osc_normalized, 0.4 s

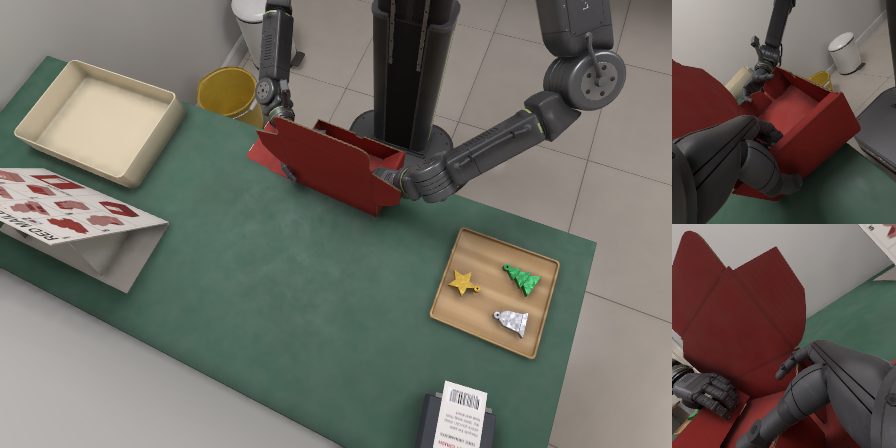R 393 -80 60, 14 98 -17, 99 -14 3, 81, tips 24 -23 98, 18 55 104, 3 108 101, -13 105 95, -27 96 80. L 407 114 37, 0 -5 -100, 9 99 -5, 41, tips 13 -19 104, 18 -72 105, 3 -73 105, -10 -71 102, -23 -63 92. Base. Camera 778 244 869, -29 -22 -93, -40 91 -9

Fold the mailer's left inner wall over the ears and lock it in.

[0.000, 0.000, 0.000, 0.000, 0.000, 0.000, -1.00, 0.000, 0.000, 0.000, -0.007, -0.027, 0.007, 0.000, 0.000, 0.000, 0.012, 0.000, 0.001, -0.006, 0.029, -0.030, 0.006, 0.021, -0.001, 0.014, -0.003, -0.012, 0.11, 0.001, -0.020, 0.000, 0.000, 0.000, 0.000, 0.000, 0.000, 0.000, 0.000, 0.000, 0.000, -0.001, -0.023, 0.000, 0.000, 0.000, 0.000]
